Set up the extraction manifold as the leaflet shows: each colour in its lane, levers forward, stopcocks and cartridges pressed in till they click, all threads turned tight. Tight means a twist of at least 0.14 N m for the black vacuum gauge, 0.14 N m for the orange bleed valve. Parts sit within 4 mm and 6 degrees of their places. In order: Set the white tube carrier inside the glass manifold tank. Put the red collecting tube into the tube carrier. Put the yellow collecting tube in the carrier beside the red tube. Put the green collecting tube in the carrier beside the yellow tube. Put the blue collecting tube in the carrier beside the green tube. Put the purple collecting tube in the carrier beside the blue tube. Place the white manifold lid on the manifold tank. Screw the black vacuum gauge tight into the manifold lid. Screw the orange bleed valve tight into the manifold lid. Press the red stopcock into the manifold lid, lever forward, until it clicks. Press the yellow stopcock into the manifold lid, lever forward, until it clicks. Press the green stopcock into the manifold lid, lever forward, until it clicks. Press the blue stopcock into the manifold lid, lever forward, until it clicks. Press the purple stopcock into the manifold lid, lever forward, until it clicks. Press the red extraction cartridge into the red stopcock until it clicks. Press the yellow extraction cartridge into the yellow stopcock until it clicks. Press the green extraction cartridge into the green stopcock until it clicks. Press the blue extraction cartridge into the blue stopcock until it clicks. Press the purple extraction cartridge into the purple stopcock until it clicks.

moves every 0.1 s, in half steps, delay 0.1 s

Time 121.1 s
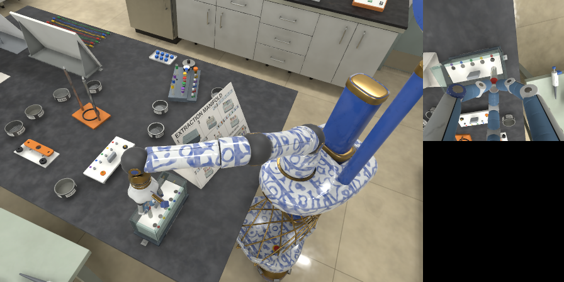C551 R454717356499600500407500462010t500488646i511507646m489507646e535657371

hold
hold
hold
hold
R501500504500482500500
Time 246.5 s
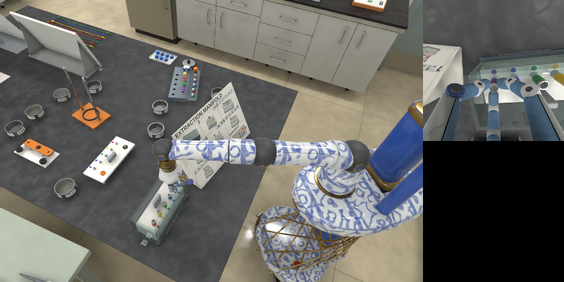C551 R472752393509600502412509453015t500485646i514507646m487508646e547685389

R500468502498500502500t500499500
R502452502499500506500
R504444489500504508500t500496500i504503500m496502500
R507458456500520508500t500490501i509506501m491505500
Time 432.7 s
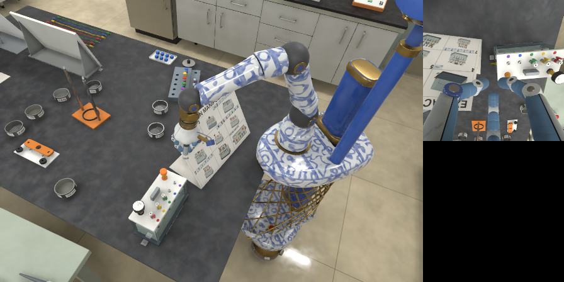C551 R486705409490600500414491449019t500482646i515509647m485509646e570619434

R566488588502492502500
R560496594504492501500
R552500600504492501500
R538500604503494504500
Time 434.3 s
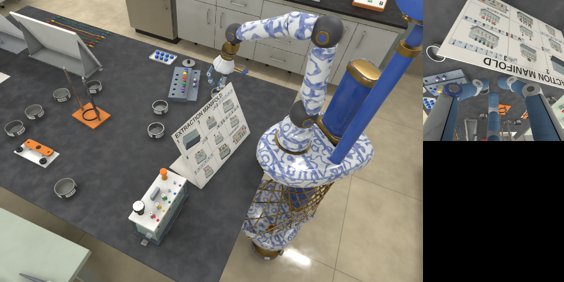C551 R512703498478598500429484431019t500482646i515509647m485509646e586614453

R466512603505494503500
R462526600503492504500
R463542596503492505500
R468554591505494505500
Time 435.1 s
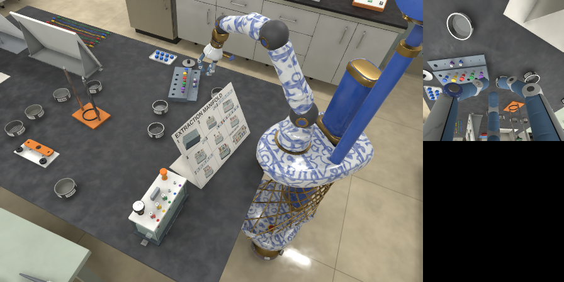C551 R499720540472596501438483423019t500482646i515508647m485509646e552631474

R470566582505494505500e457566568
R471566584505494505500e468570572
R471566586504494507500e475576575
R471568584504494507500
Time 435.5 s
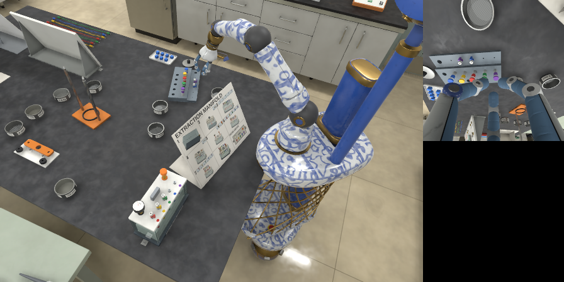C551 R493734558470595502442483420019t500482646i515508647m485509646e544647490

R471572578503494505500
R478584562505496505500
R482592543503498505500
R488580521
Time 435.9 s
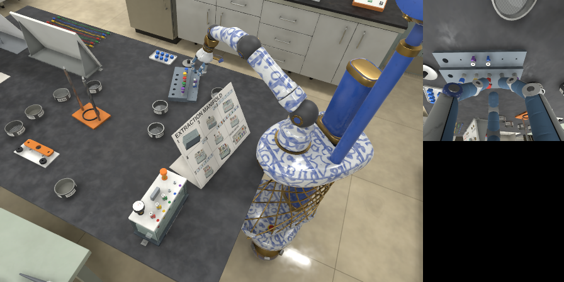C551 R489751573467594502447483417019t500482646i515508647m485509646e542666503

R495562505
R498534498502500502500
hold
hold
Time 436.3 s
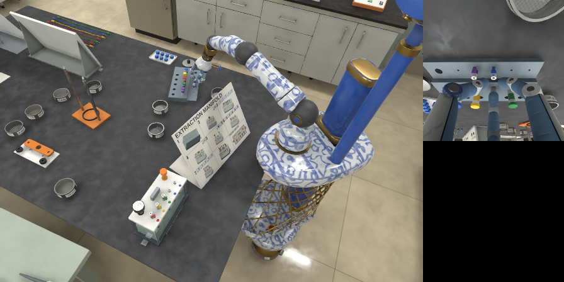C551 R488762575466594502447483417019t500482646i515508647m485509646e541671505

hold
R494514499500502500500
R487526499498504500500
R485532499
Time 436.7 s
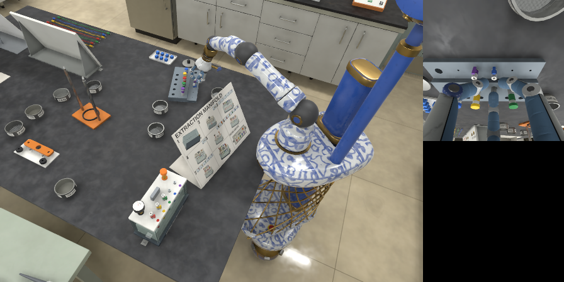C551 R487764575466594503446483417019t500482646i515508647m485509646e541673506

R488530501
R488528502
R490526500500502500500
R494518499
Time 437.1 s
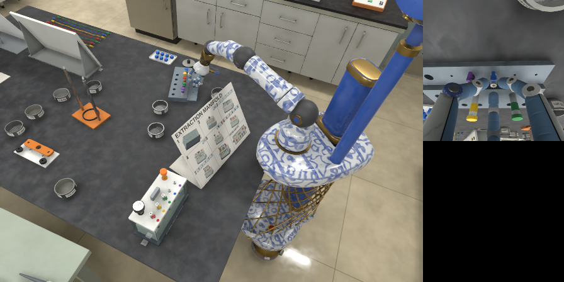C551 R484771575466594502445482418019t500482646i515508647m485509646e540679507

R496510501
R498504502
hold
hold
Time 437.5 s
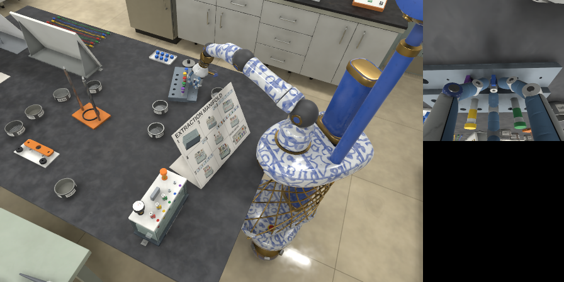C551 R483773575466594503445482418019t500482646i515508647m485509646e540680507

R500500498t500504500i495498499m504498500
hold
Rt500504500i495498500m504498500
Rt500504500i496498500m504497500
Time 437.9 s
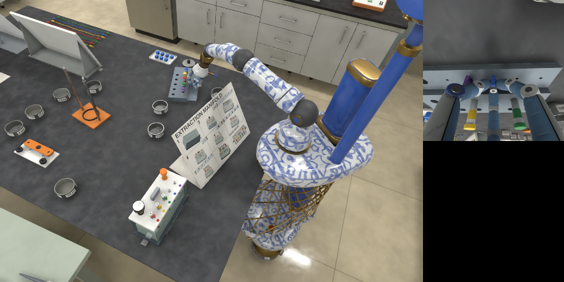C551 R483773575466594503445482418011t500486646i511507646m488507647e540680507

Rt500502500i501500500m502499500
Rt500506497i492495495m509495495
Rt500513492i483490488m517490488
Rt500518489i477486483m522486483
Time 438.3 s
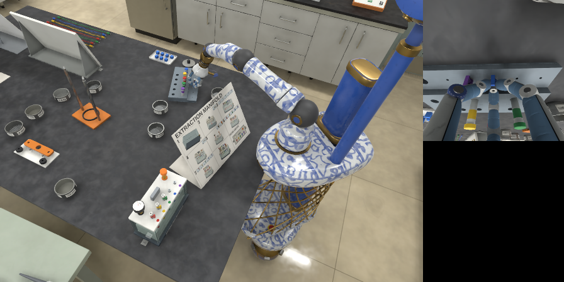C551 R483773575466594503445482418007t500488646i510506646m491506646e540680507

Ri478487484m521487485
Ri479487485m519488486
hold
hold
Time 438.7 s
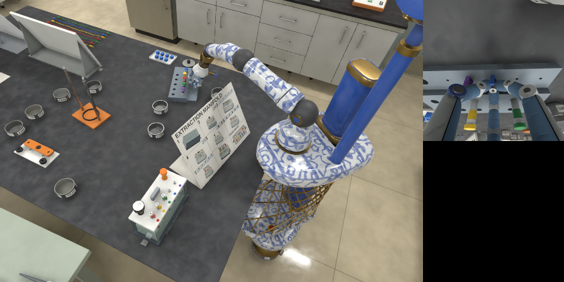C551 R484773575466594503445482418006t500488646i509506645m492506645e540680507

R498486500
R498472500
R500454500
R502438500e499466488
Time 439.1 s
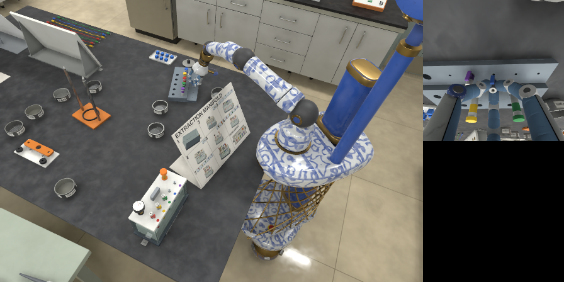C551 R483767575466594503445482418006t500488646i509506645m492506645e540677506

R502416500e501458484
R501402496
R507396484
R513402467498502498500
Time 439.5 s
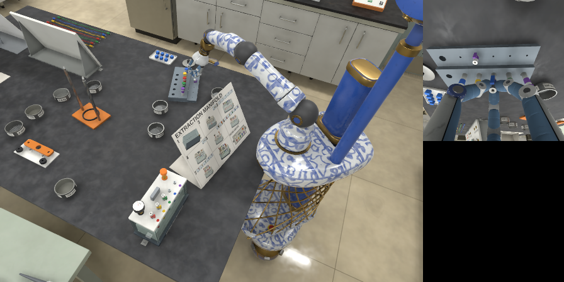C551 R484747574466594503445482418006t500488646i509506645m492506645e541665502

R521416443
R527430425499504496500i481486485m517487487
R531440414499504494500
R532444409497504495500e520422420
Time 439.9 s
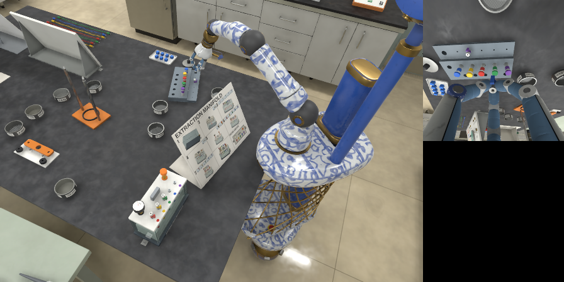C551 R489731559467594504442483420006t500488646i509506645m492505645e544645488

R533444411497504495500e526430421
R533444411497504495500e535434425
R532444409497504495500e542438428
R532444409497504495500
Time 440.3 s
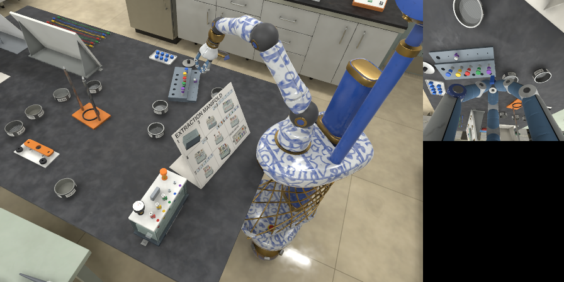C551 R496719540469595504439484422006t500488646i509505645m491504645e552630471

R533444411497504495500t500518489m518490488
R533446413497504495500
R533446411497504495500
R534446411497504495500
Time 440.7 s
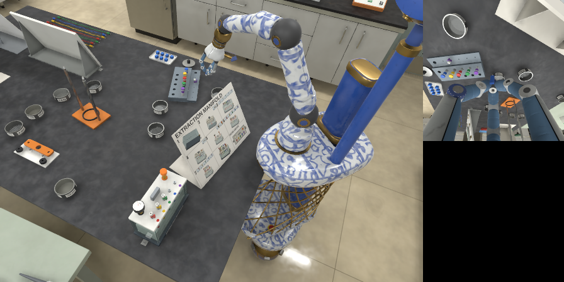C551 R503707521472596504436484425006t500488646i509505645m492505645e568619458

R538450410497504495500
R538456408497504495500
R533470403499506494500
R526486399499506494500
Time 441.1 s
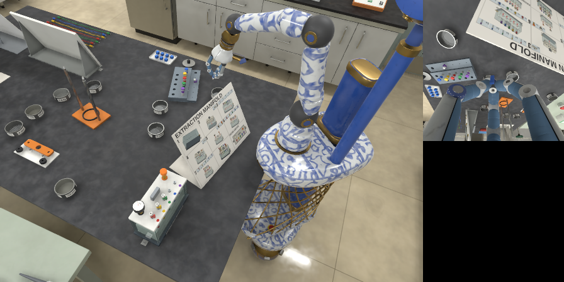C551 R511698502474597504433485427006t500488646i509506645m492505645e591614453

R505494395497504495500i481485486
R484498395497504495500
R470500394499504494500
R466500395499504496500
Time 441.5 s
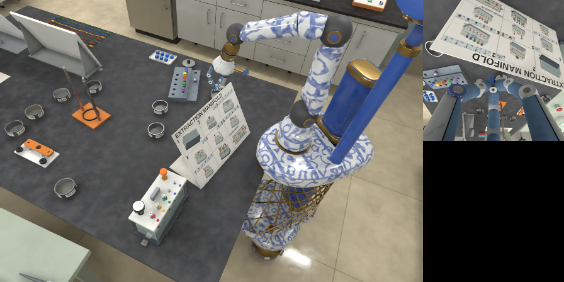C551 R509697479478597504430487430006t500488646i510505646m492505645e598613453

R470500394497504496500
R475502393497504496500t501518489i479485484m516488489
R481504392497504496500
R486504393498506498500
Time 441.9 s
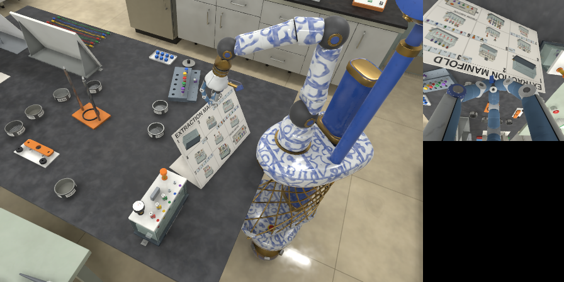C551 R504698456481598505427489433006t500488646i510505646m493505645e594613450

R488506392498506498500
R486508393497504496500
R474510395497504496500
R463510400497504496500
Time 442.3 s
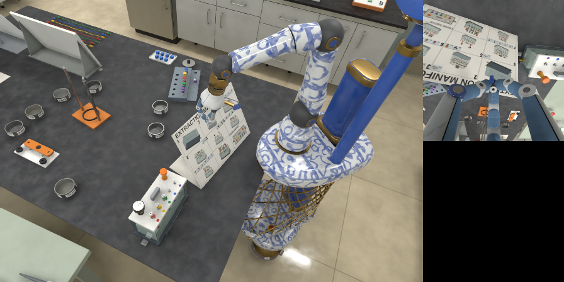C551 R500699433484599505424491436006t500488646i510505646m492505645e587614445

R450514406497504496500
R441520412498504498500
R435528415498504498500t501519489m515488489
R436536417498504498500t501519489e425536442
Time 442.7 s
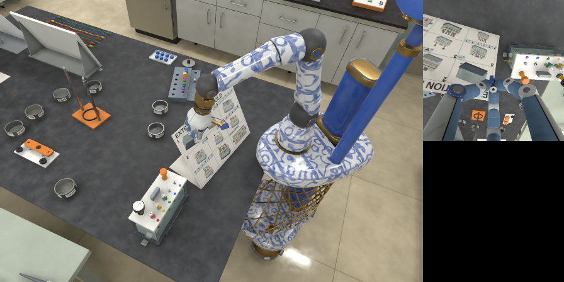C551 R488704413487599505421493439006t500488646i510505646m492505645e571618435

R438544421498506498500t501518489e428542441
R443550422498504498500t501518489e431546445
R446554426498504498500t501519489
R446558428498504498500t501519488m515489489
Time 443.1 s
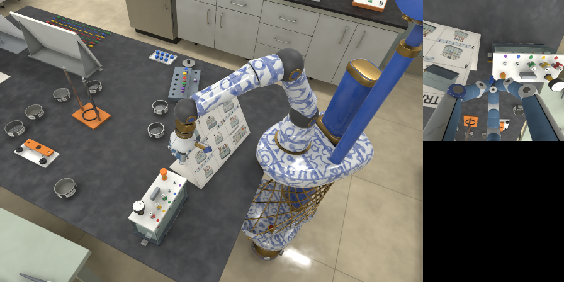C551 R476714396490599505419495442006t500488646i510505646m492505645e556629423

R452568435498504500500t501519489
R460576445498504500500t501519489
R475570467t501519489
R487556486t501519489m514489490
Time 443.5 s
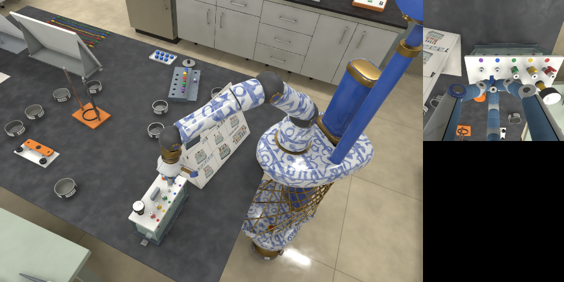C551 R468730384492600505417496444006t500488646i510505646m492505645e545641414

R496530499t502519489
Rt502519489
Rt502519489
R498498502t502519489
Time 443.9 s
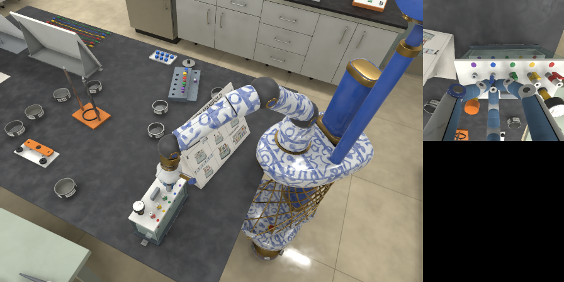C551 R468734384491599504417495444006t500488646i510505646m492505645e544642413

R498500502500502500500t502519488i478485483
R496504503494514493500t502519488
R495506503487524486500t502519488
R493508504487522486500t502519488
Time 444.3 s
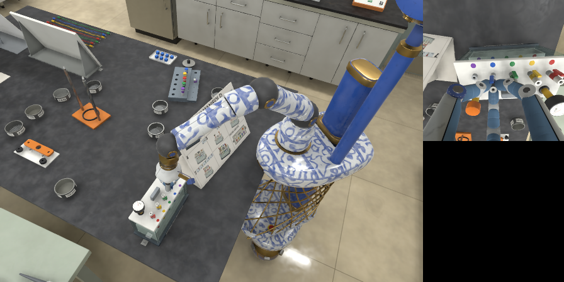C551 R467734384496600501412497452006t500488645i510505646m492505645e541644414

R496508503492516491500t502519488
R500508500t502519489
R500510500498502498500t502519489m513489490
R500510500t502519489
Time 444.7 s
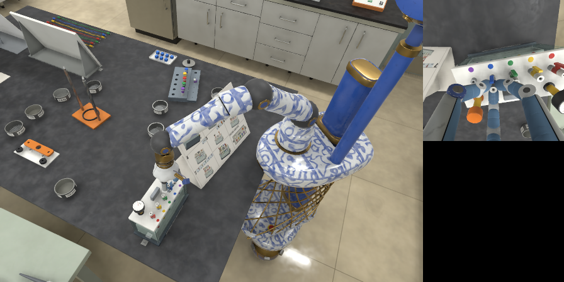C551 R467736384500600497409499459006t500488645i510505646m492505645e539646415

R500510500t502519489
R500506500t502519489
Rt502519489m514490491
Rt502519489
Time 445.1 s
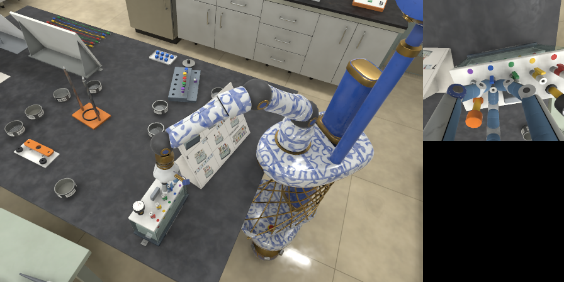C551 R467737384500600497409499459006t500488646i510505645m492504645e538646415

Rt502519489
Rt502519489
R498506500t502519489
R500512500500498500500t502519489
R500518500t502519489
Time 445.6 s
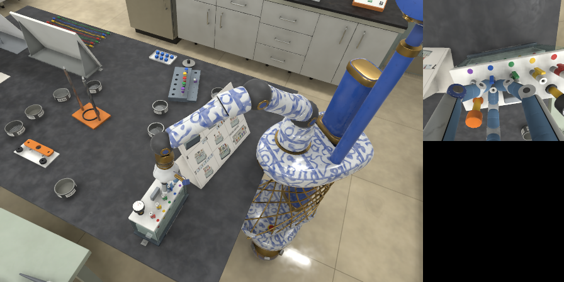C551 R467738384500600497409498459005t500488645i509505645m491505645e538647415

R498520500502498500500t502519489i480485485
R498520500502498500500t502519489
Rt500517490i479488485m520489485
hold
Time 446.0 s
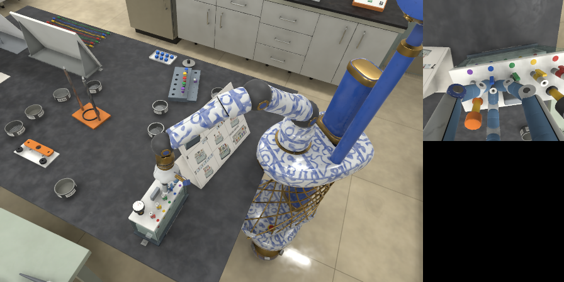C551 R467738384500600497410498457005t500488645i509506645m491504645e538647415

hold
R498506500
R498498500t500513493i484490489m515491490
R498496500t500504498i494496497m505497497
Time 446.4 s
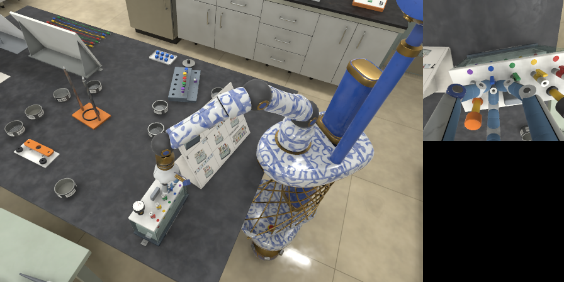C551 R467738384500600497410499457005t500488645i509506645m492504644e538647415

Rt500499500i500501500m500501500
R498496500i500501500
R498494502m500500499
R500484502
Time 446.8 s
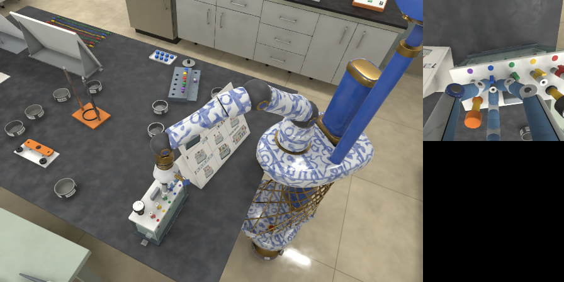C551 R467737384500600497410499457010t500486646i511507646m491506645e538647415

R500470502t500500499i501501499m499500499
R501452504
R498438511500498500500t500499500i502501500m497502501
R490426533500492500500t500498501i503501501m496502502
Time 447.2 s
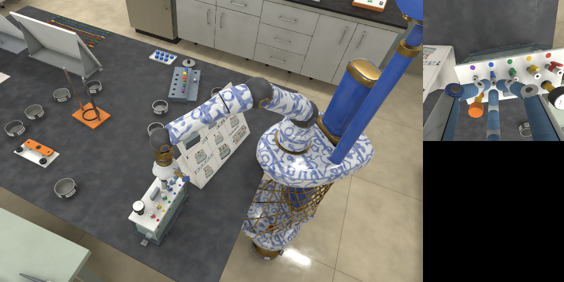C551 R467730385500600497410498457010t500486645i512508645m490506644e540643417

R483422555502488500500t500498501m496502502
R478426572502484500500t500498501i502500501m497502501
R476434581502482500500i502500501m498501501
R473440587502482500500
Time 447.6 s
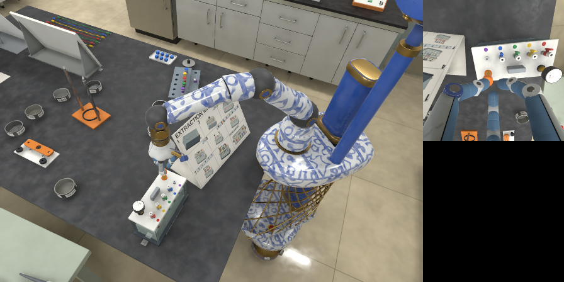C551 R463713397499600497414498448017t500483646i514508646m486508646e540640425

R472450592502482500500t500499500
R471464596502480500500m499501500
R470478598502480500500
R468494601502480500500
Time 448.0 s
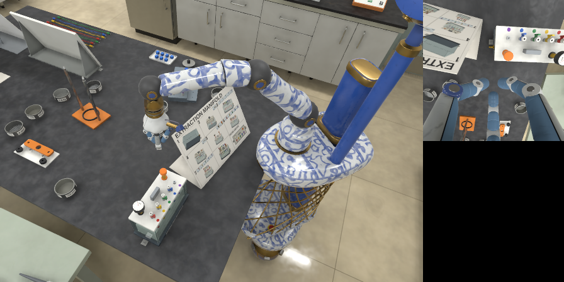C551 R457704417500600498423498436019t500483646i515508647m485509646e537640434

R468510601502482500500
R469530596502482500500
R472548590502480502500
R474562583502480502500
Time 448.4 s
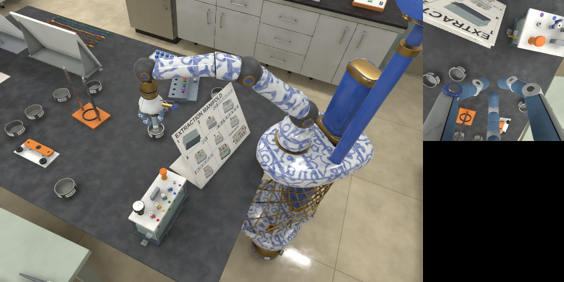C551 R450708439500600499433499426019t500482646i515508647m484509646e531645443

R477570574502482502500
R476578570502482500500
R479576566502482500500
R483562555502486502500
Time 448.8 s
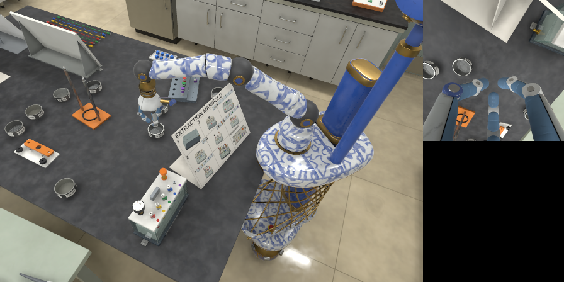C551 R445723455501600499444500417019t500482646i515508647m484509646e525654451

R488544539502490502500
R494522520
hold
hold
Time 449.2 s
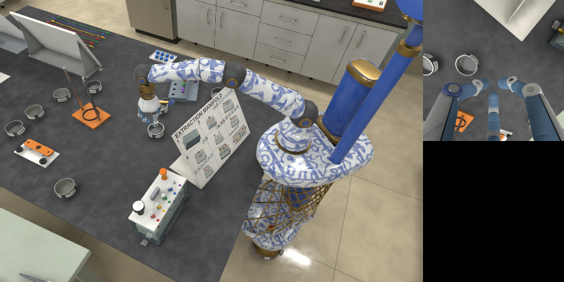C551 R443731462501600500449500414019t500482646i515508647m484509646e523657453

hold
R500500500
B499500496
B497499486
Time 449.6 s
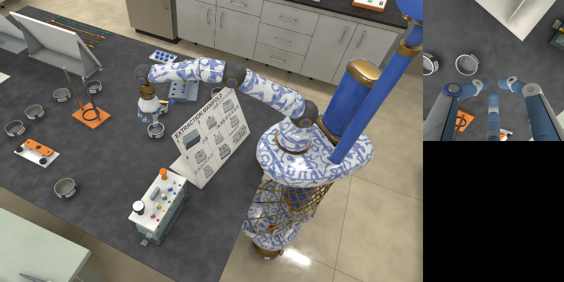C551 R443731462500600501449501414019t500482646i515508647m484509646e524657453

B494497471
R500500502 B490495456
B488493444
B486493435
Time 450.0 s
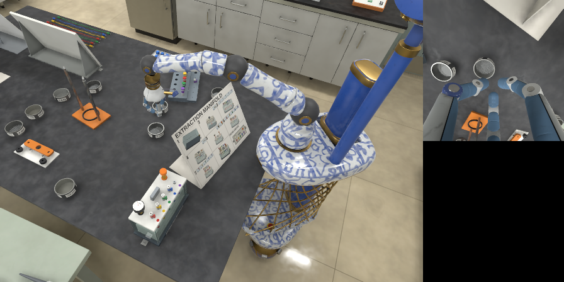C551 R448731486500600501439501421019t500482646i515508647m484509646e527657467

B484493430
B484493429
B485493433
B487493440
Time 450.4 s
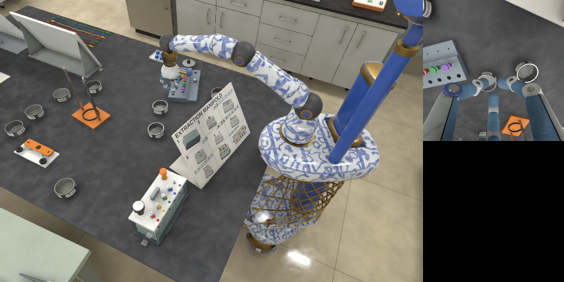C551 R464731524500600500424500435019t500482646i515508647m484509646e537657489

B489494450
B492496463
B495498479
hold
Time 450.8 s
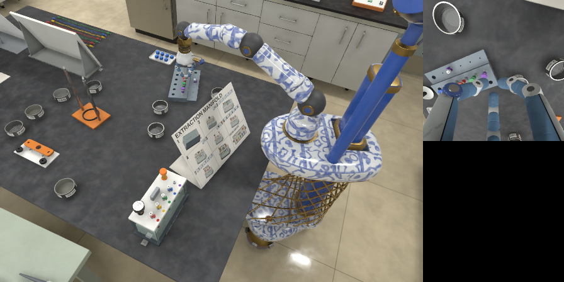C551 R476731543500600500417500444019t500482646i515508647m484509646e544657500

hold
hold
hold
R521504502501496504500
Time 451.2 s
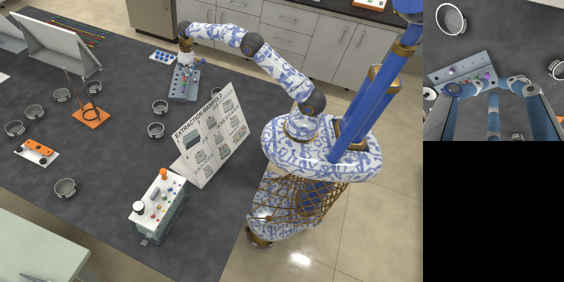C551 R476731543500600500417500444019t500482646i515508647m484509646e545657500

R546510503501492506500
R575514505500488510500
R592522509501484514500
R594524527503482516500
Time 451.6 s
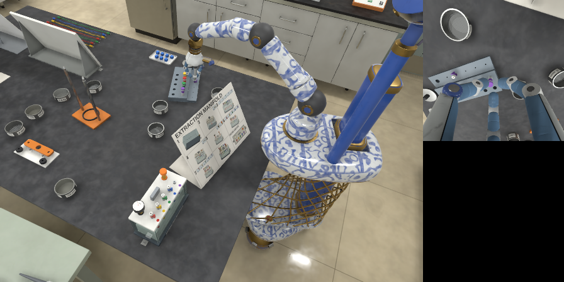C551 R490735545492600501422495438019t500482646i515508647m484509646e557642500

R579524545503482516500
R541526571503482514500
R502526589503482514500
R475526597503484514500
